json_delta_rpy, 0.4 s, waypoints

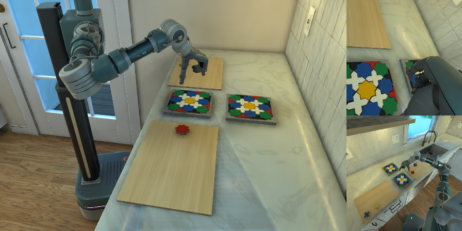R 462 -362 157, 1 0 -100, 88 48 1, 66, tips 15 -8 124, 15 102 124, 7 43 74, -10 40 65, -21 39 59. Base. Camera 246 -1253 610, 12 81 -57, 99 -16 -1

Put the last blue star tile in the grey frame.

{"arm": {"position": {"x": -36.9, "y": -17.1, "z": 6.3}, "rotation": {"roll": 0.1, "pitch": 0.0, "yaw": -13.8}, "thumb": {"thumb_x": 0.2, "thumb_y": 0.6, "thumb_z": 0.1}, "index": {"index_x": 0.0, "index_y": -0.3, "index_z": 0.5}, "middle": {"middle_x": 0.0, "middle_y": 0.0, "middle_z": 0.1}, "ring": {"ring_x": -0.1, "ring_y": 0.0, "ring_z": 0.0}, "little": {"little_x": 0.4, "little_y": 0.0, "little_z": 0.1}}, "base": {"forward": -0.2, "left": 0.0, "turn_left": 0.0}}
